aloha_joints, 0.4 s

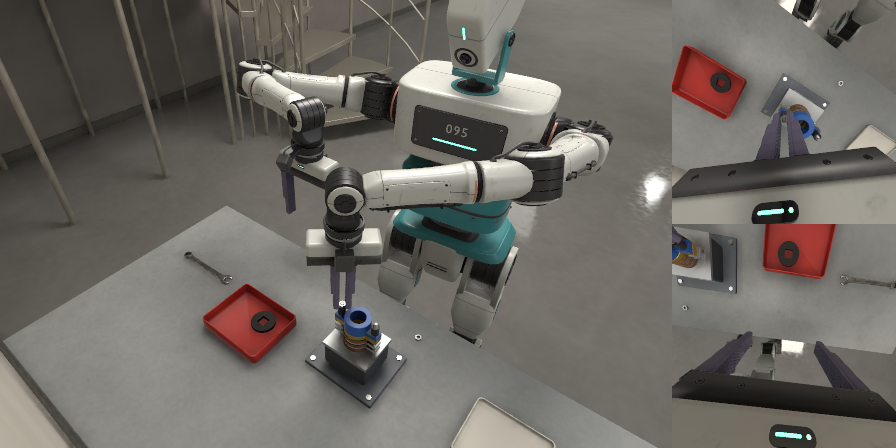R joints 105 61 -92 125 -77 95 -109, 361 -241 1037, 0 0 -100, -12 -99 0, 116. L joints 105 -7 -106 54 -68 85 92, 522 -57 1017, 0 0 -100, -56 83 0, 12. Torso joints 396. Base. Camera 1011 228 1671, -66 -41 -63, -53 85 1
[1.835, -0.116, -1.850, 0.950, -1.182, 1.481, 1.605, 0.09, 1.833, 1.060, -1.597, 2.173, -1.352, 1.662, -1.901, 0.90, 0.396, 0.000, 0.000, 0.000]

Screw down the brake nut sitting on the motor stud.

[1.794, -0.108, -1.774, 0.942, -1.261, 1.520, 0.670, 0.00, 1.832, 1.060, -1.597, 2.172, -1.353, 1.662, -1.902, 0.90, 0.396, 0.000, 0.000, 0.000]
